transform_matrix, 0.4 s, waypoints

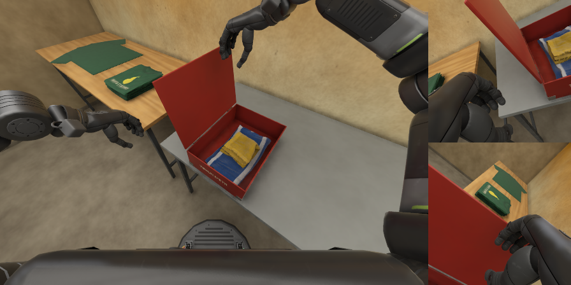R 554 -55 403, 11 15 -98, 59 78 19, 41, tips 15 19 125, 21 75 125, 4 75 126, -12 75 122, -28 77 109. L 363 257 243, 1 -19 -98, -91 41 -9, 32, tips 15 -23 124, 21 -70 126, 4 -70 125, -13 -70 122, -28 -72 110. Base. Head 0 52. Camera 78 1 601, 60 0 -80, 0 -100 0
right matrix: -0.797 0.594 0.111 0.554 0.604 0.782 0.153 -0.055 0.003 0.189 -0.982 0.403; gripper: 0.041; thumb: 0.015 0.019 0.125; index: 0.021 0.075 0.125; middle: 0.004 0.075 0.126; ring: -0.012 0.075 0.122; little: -0.028 0.077 0.109
left matrix: -0.417 -0.909 0.007 0.363 -0.892 0.408 -0.195 0.257 0.174 -0.087 -0.981 0.243; gripper: 0.032; thumb: 0.015 -0.023 0.124; index: 0.021 -0.070 0.126; middle: 0.004 -0.070 0.125; ring: -0.013 -0.070 0.122; little: -0.028 -0.072 0.110
base: 0.000 0.000 0.000
head: 0.001 0.900

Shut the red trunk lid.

right matrix: -0.797 0.592 0.119 0.594 0.604 0.780 0.162 -0.009 0.002 0.201 -0.980 0.426; gripper: 0.042; index: 0.021 0.074 0.125
left matrix: -0.417 -0.909 0.006 0.363 -0.892 0.408 -0.196 0.258 0.176 -0.087 -0.981 0.242; little: -0.028 -0.072 0.109
head: 0.001 0.898
